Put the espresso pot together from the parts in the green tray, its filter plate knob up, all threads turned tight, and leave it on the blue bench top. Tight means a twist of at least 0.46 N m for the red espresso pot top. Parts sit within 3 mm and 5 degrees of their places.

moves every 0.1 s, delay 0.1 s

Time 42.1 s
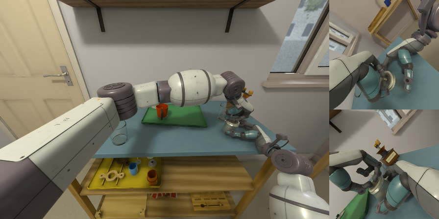C528 R597595377430520568569499572095t521500653i534615655m509615654e589650229 L597584379497595530401501488002t524462634i528435635m509445584e460539341

Lm500500497
Lt501496499i501503499m500500498
Lt500499500i500501500m500500501
Lt500501500i500499500m500500502
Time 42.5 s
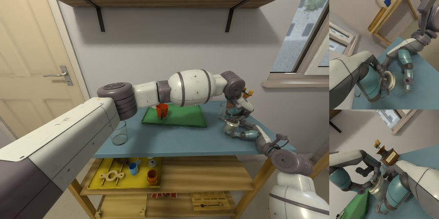C528 R597595377430520568569499572095t521500653i534615655m509615654e589650229 L597584379497596529401500488002t524462634i528435635m509445582e460539341

hold
Lt500501500i500499500
Lt500501500i500499500
Lt500503500i499497500
Lt500506499i498490499m500500503
Lt500505499i498486499m500501506
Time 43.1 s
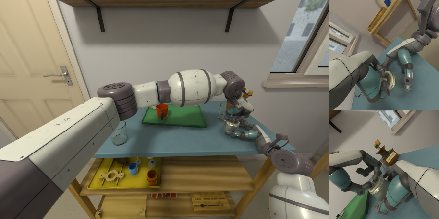C528 R597595377430520568569499572095t521500653i534615655m509615654e589650229 L597584379497596529401500488006t524465634i528433635m509445584e460539341

Lt500501499i499489500m500500507
L500499500t500498500i499495501m500500505
L500495500t500496500i500500501m500500503
L500489500t500496500
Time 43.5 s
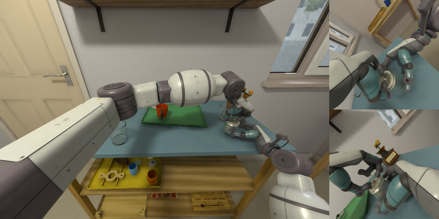C528 R597595377430520568569499572095t521500653i534615655m509615654e589650229 L597584379497596529401500488015t524468633i526419635m509445591e460539341

L500481500m500500501
L500475500t500498500
L500472500
L500473500t500499500e504484499
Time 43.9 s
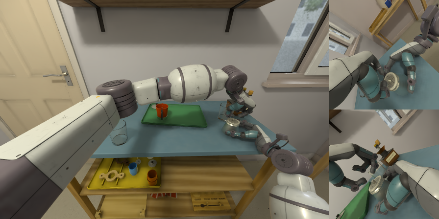C528 R597595377430520568569499572095t521500653i534615655m509615654e589650229 L597577379497595530401501488011t524464633i526420635m509446592e461536341

L500479500e503485499
L500486500
L500494500
hold
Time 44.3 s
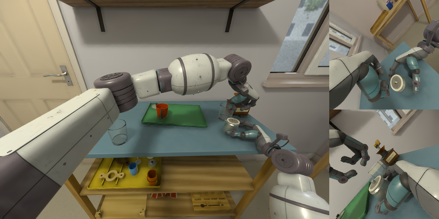C528 R597594377430520568569499572095t521500653i534615655m509615654e589650229 L597568379497595529401500488010t524463633i526420635m509446592e461530341

L500500500
hold
hold
Lt500504505i499495507m499500506
Lt500517516i500479517m498498525
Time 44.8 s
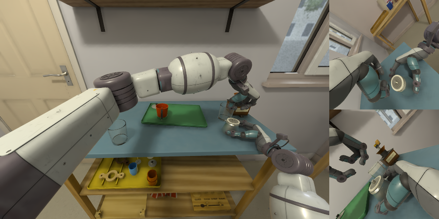C528 R597594377430520568569499572095t521500653i534615655m509615654e589650229 L597567379497595530401500488010t524463633i526420636m509446592e461530340

Lt499535520i502462519m498473551
Lt501543513i505460510m500434553
Lt499533504i507473501m502436535
Lt498517498i506488498m502453511
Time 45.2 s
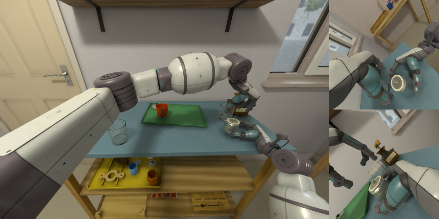C528 R597594377430520568569499572095t521500653i534615655m509615654e589650229 L596567379497595530401500488092t524503654i529377655m507404651e461530340

Lt497506498m501478500
hold
hold
L495500502t500494501i500502501m500503500
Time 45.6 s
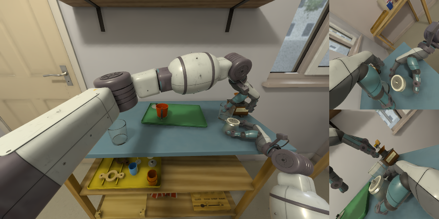C528 R597594377430520568569499572095t521500653i534615655m509615654e589650229 L597567379497595530401500488119t521513652i533370654m509370654e461530340

L488499505499499500500t500490502i500506501m500508500
L476499509498499500500i500509500m500506500
L465500513497499500500i500505500m500505500
L454501517496499500500t500498500i501504500m500504500e459505502
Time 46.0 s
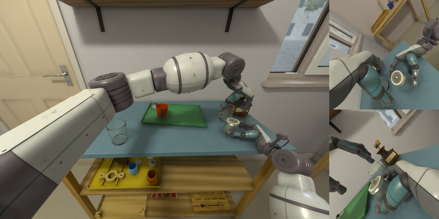C528 R597594377430520568569499572095t521500653i534615655m509615654e588650229 L590567381496596528401500487107t521505653i533379655m509376654e457530341

L446501521495498499500t500497500i500500501m500503500e453504501
L443501522495498499500t500501500i500502500
L444502521495498500500t500499500i500501500m500501500
L444500521495498500500t500496501i500503500m500503500e459507497
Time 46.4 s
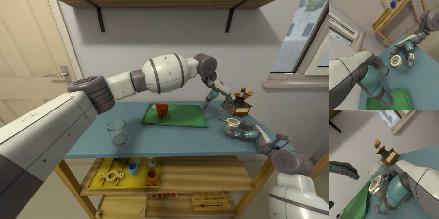C528 R597595377430520568569499572095t521500653i534615655m509615654e589650229 L568568389497598522401501485103t521503654i533381655m509379654e439534342

L443500521494498500500t500500499i500500499m500501500e459505495
L443501521494498500500t500501499e462506494
L445500521495498499500t500503499i500499500e464506493
L445501521495498499500e465506492
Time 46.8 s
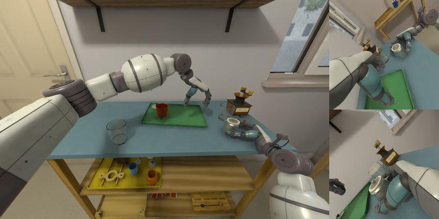C528 R597594377430520568569499572095t521500653i534615655m509615654e589650229 L544568397497599515402500482101t521502653i533381654m509381654e422536339

L444501521495498500500e469505492
L447502520495498500500e471504491
L450503518495498499500
L452505518495498500500
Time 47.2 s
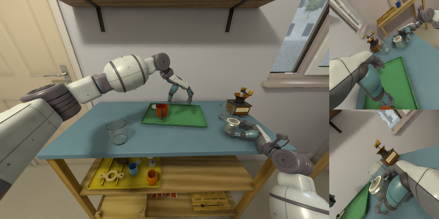C528 R597594377430520568569499572095t521500653i534615655m509615654e589650229 L522568405499600508402500479103t521504653i533381655m509381654e408539335

L453506518496498500500
L459505516497499500500e483503493
L466505513497499500500e487502494
L476502508498499500500e492500497
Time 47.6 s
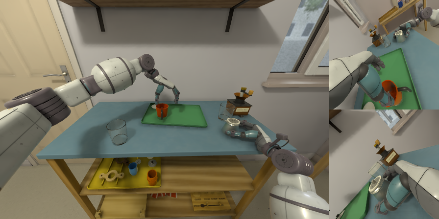C528 R597594377430520568569499572095t521500653i534615655m509615654e589650229 L503571412500600502403500477103t521504653i533381655m509381654e399542332

R500500500 L484503506498499500500e495502498
L492501503e497499499
Le500500500
hold
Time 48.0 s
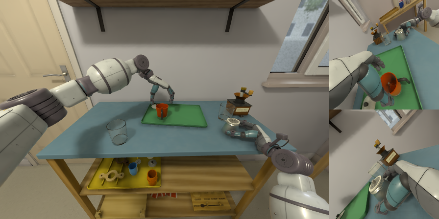C528 R597594377430520568569499572095t521500653i534615655m509615654e589650229 L497571414500600500403500476103t521504653i533381655m509381654e396542331

hold
L501502501
L501505501
L501510501
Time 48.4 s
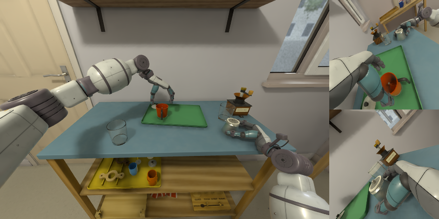C528 R597595377430520568569499572095t521500653i534615655m509615654e588650229 L497572414500600500403500476103t521504653i533381655m509381654e396542331

L501513501
L501516502
L500517501
L500515501
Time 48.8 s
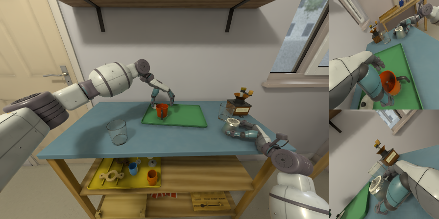C528 R597595377430520568569499572095t521500653i534615655m509615654e588650229 L498578415500600500403500476103t521504653i533381655m509381654e397545331

L500511500e498502499
L500507500
L500504500
hold
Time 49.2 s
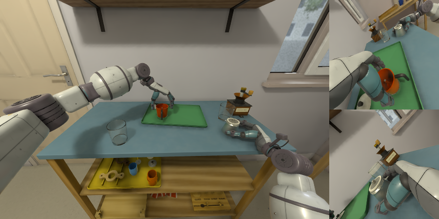C528 R597595377430520568569499572095t521500653i534615655m509615654e588650229 L498582415500600500403500476103t521504653i533381655m509381654e396547331

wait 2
Lt500497500i500501500m500502500
Lt500493500i500504500m500506500
Lt500490500i500508500m500509500
Lt500489500i500510500m500510500
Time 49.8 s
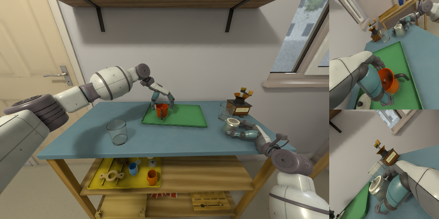C528 R597595377430520568569499572095t521500653i534615655m509615654e588650229 L498582415500600500403500476098t521501653i533382655m509383654e396547331

Lt500489500i500511500m500511500
Lt500495500i500510500m500505500
Lt500501500i500504500m501505500
Lt500493500i500501500m500503500
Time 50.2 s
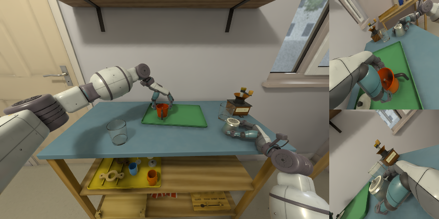C528 R597595377430520568569499572095t521500653i534615655m509615654e588650229 L498582415500600500403500476076t521490653i533394655m509394654e396547331

Lt501478499i499507500m500509499
Lt502464495i499514499m500514497
Lt502463495i499517499m500516497
L501497500i499518498m500518496
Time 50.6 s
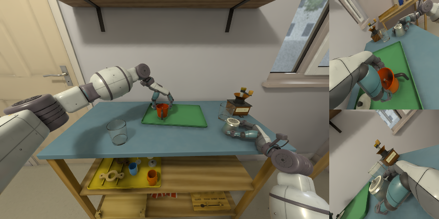C528 R597595377430520568569499572095t521500653i534615655m509615654e588650229 L498582415500600500403500476073t521488653i533395655m509395654e396547331

L503492499500499500500t502468496i499517499m500517497
L510485496500494500500t502471496i499515499m500515497
L518480492500489500500t502474497i499513499m500513498
L530475488501482500500t502476497i498512499m500512498
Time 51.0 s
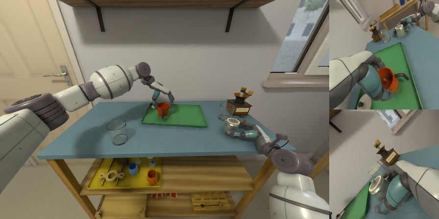C528 R597595377430520568569499572095t521500653i534615655m509615654e589650229 L499579414500600500404500473072t521488653i534395655m509396654e396546331

L538472485501477500500t502478498i498511500m500511499e508477504
L543472482500475500500t501479498i499510500e513473505
L544474482500474500500e518473506
L546478482500473500500i499511499e526474508
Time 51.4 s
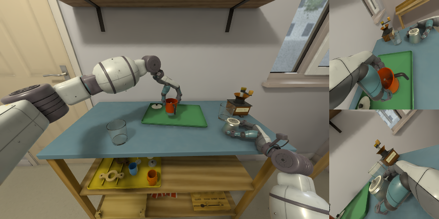C528 R597595377430520568569499572095t521500653i534615655m509615654e588650229 L514569408499600500416500446073t522488653i534394655m509395655e399537332

L545482482500472500500t501478498i499512499
L546483482501472500500
L545486482501473500500
L544488483501474500500e545477507
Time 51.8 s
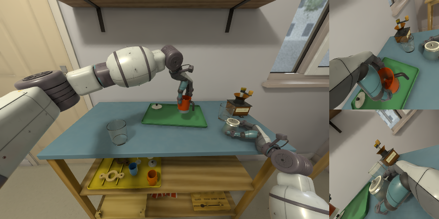C528 R597595377430520568569499572095t521500653i534615655m509615654e588650229 L532561401499600500444500417073t522488653i534395655m509396655e412527336

L542489483500475500500
L543489483500474500500
L545490482500473500500
L546492482500473500500t501479498i499510499e566483499
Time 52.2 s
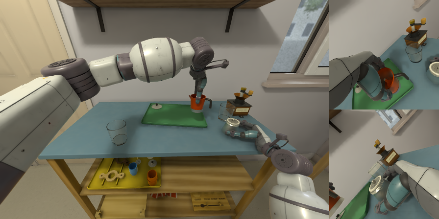C528 R597595377430520568569499572095t521500653i534615655m509615654e588650229 L550556394500600500478500402073t522488653i534395655m509396655e433519339

L546494482500473501500e569484495
L545497482500473501500e571486491
L545500481500473501500
L545506482500473501500e573491482
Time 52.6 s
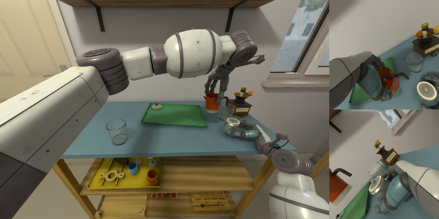C528 R597594377430520568570499572095t521500653i534615655m509615654e588650229 L569553387500600500517500402073t522488653i534395654m509396655e460512337

L545510482500473501500t501480498m500510498e573489476
L542510483500475500500e567496475
L536509485500478500500
L525506490500484500500
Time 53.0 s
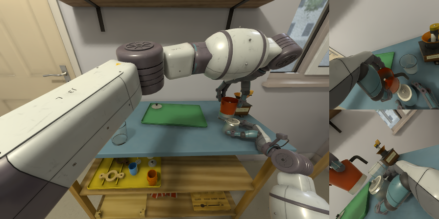C528 R596594377430520568570499572095t521500653i534615655m509615654e588650229 L587557380500600500553500415073t522488653i534395654m509396654e490510329

L516504494501491500500
L507502498501496500500
hold
hold
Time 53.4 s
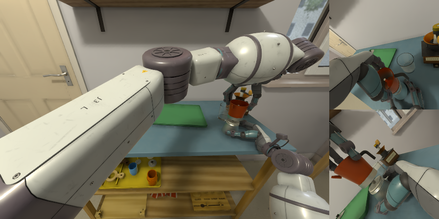C528 R596594377430520568569499572095t521500653i534615655m509615654e588650229 L595559377500600500566500425073t522488653i534395654m509396654e503513324

hold
L500501499
L500503499
L499506499
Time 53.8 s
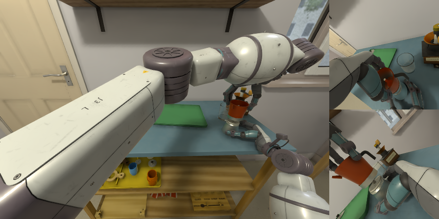C528 R597594377430520568569499572095t521500653i534615655m509615654e588650229 L595559377500600500567500425073t522488653i534395654m509396654e503513324

L499508500
L499509500
L500509500
L500508500
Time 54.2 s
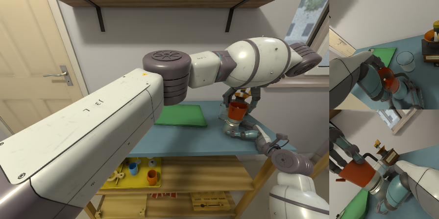C528 R597594377430520568569499572095t521500653i534615655m509615654e589650229 L595562377500600500566500425073t522488653i534395654m509396654e503515324

Rt500502500i500498500m500498500 L499507500
Rt500505500i500495500m500495500 L499506500
Rt500505500i500495500m500495500 L499506500
Rt500505500i500495500m500495500 L500504499
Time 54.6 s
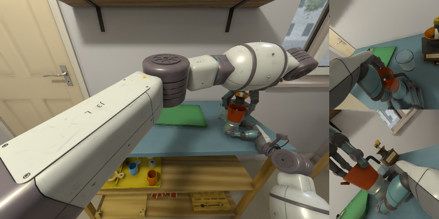C528 R597594377430520568569499572091t521502653i533613655m509613654e588650229 L595566377500600500566500425073t522488653i534395654m509396654e502517325

Ri500498500m500498500 L500503499
Rt500512500i500494500m500494500
Rt500502500i500499500m500499500
Rt500507500i500496500m500496500
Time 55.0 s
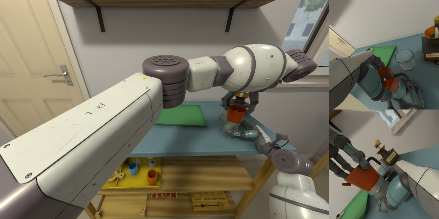C528 R597594377430520568569499572079t521509653i533608655m509608654e589650229 L595566377500600501566500425073t522488653i534395654m509396654e502517326

Rt500497500i500502500m500501500
Rt500499500i500498500m500498500
Ri500495500m500496500
Ri500491500m500492500
Ri500495500m500495500
Ri500495500m500501500
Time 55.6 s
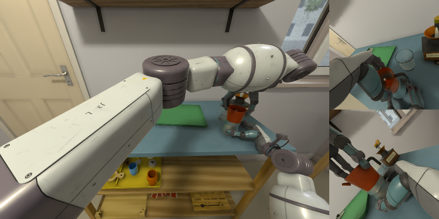C528 R597594377430520568569499572072t521509653i533601655m509603654e589650229 L595566377500600501566500425073t522488653i534395654m509396654e502517326

Rt500507500i500498500m500497500
Rt501522498i499491499m500490498
Rt502535495i499485498m499483496
Rt502537494i499484497m499482495
Rt502538493i499481497m499479495 L501502500500504500500
L500502500500509500500e491496505
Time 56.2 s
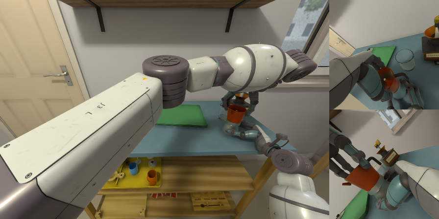C528 R596594377430520568570499572066t522513653i533596654m509601654e588650229 L595566377500600501566500425073t522488653i534395654m509396654e502517326

L500502500500516500500
Rt502537494i499483497m499480496 L500502500500524500500
Rt502535494i499484497m499481496 L500502501500530500500e465495514
Rt502533495i499485498m500482497 L500502501500534500500
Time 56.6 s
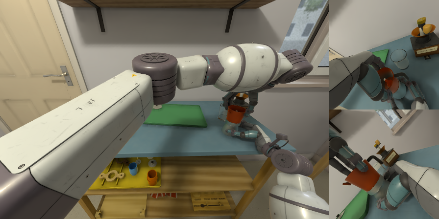C528 R597595377430520568570499572066t522513653i534596654m509601654e588650229 L595567377500600500544501410073t522488653i534395654m509396654e495516329

Rt501531496i499486498m500483497 L500502501500535499500
Rt501530496m499484497 L500502501500535499500e461502514
Rt501529496i499487498 L500502501500535499500
Rt501528496 L500502501500536499500t502479498i498511500m500511499
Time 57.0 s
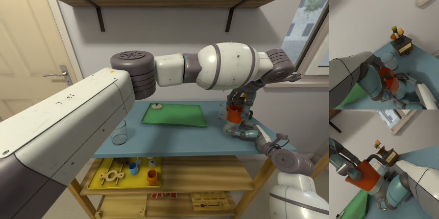C528 R597594377430520568570500572066t522513653i534596654m509601655e589650230 L595567377499600500496500400073t522488653i534395654m509396654e480515334

L500502501500536499500e465510510
Re500500501 L500502501500536499500
L500502501499535499500
L501502501499535499500
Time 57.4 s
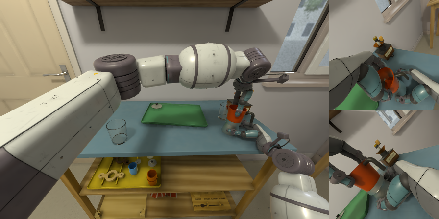C528 R597594377430520568570499572066t522513653i534596654m509601655e589650230 L595566377499600501447500415073t523489653i533395654m509396654e467517338

Rt501529496i499486498 L500503501499534499500
L501502501500533499500t500478498
L501502501499533499500
L501502501499534499500
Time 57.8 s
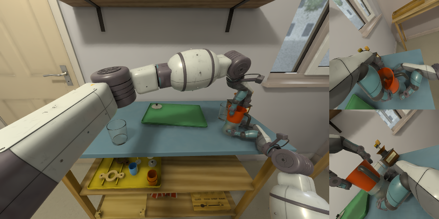C528 R597594377430520568570499572066t522513653i534596654m509601655e589650230 L595567377500600501414500449073t523489653i533395654m509397654e461526340

L501502501499535499500e511521501
L501502501499536500500
L501502500499536500500
L501502500500535499500
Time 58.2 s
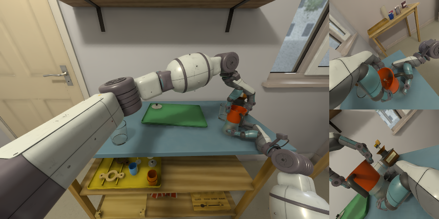C528 R597594377430520568570499572066t522513653i534596655m509601655e589650230 L595567377500600500400500497073t523489653i533395655m509396654e465534340

L501502500500535499500e535506493
L501502500499535500500
L502502500499532501500
L502503499499528500500e542491485
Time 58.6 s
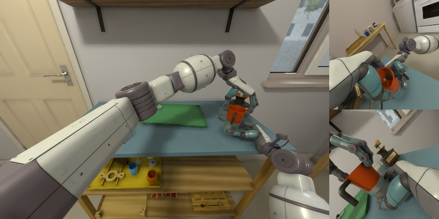C528 R597594377430520568570499572066t522513653i534596654m509601655e588650230 L595567377501600500411501545073t522489653i533395655m509396654e478538338

L501502499500521500500
L501502500500513500500e523489491
L501502500500507501500
hold
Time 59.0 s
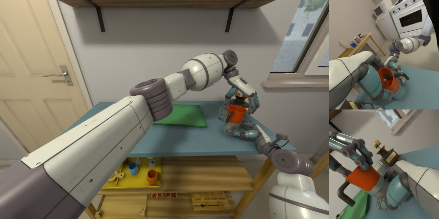C528 R597594377430520568570499572066t522513653i534596655m509601655e588650230 L595567377500600500426500567073t522489653i533395655m509397654e491534333

L501502500499500500500
Lt499478498i500510500m500510498
Lt499484499i500507500m500507499
Lt500495500i500503500m500503500
Lt501500500i499500500m500500501
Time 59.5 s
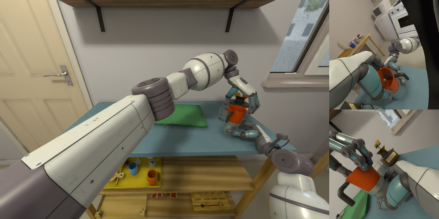C528 R597594377430520568570499572066t522513653i534596655m509601655e589650230 L595567377500600500426500568074t522490653i534395655m509396654e493533332

Lt500501500i499499500m500499500
Li499499500m500499500
L500502500t500500501i500498500m500499500
Lt500502500i500497500m500497500
Lt500504500i500495500m500494500
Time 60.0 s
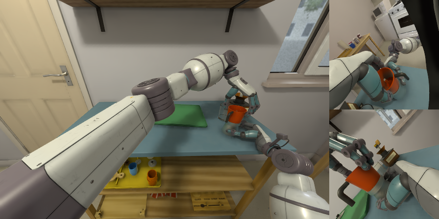C528 R597594377430520568569499572066t522513653i534596654m509601655e588650229 L595567377500600499426501568077t522492653i533394655m509395655e493533332

Li500497500
Lt499502500
L500499500500499500500i500499500
L500496500500495500500t499502500i500497500m500498500e491496504
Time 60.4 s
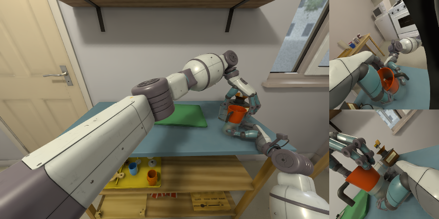C528 R597594377430520568569499572066t522513653i534596654m509601655e588650230 L595567377500600499426501568085t522495653i533390655m509390655e493533332

L500492501500489500500e480493507
L499485501500479500500t500501500e466493512
L499481500500471500500e457492514
L499483500500464500500e451488513
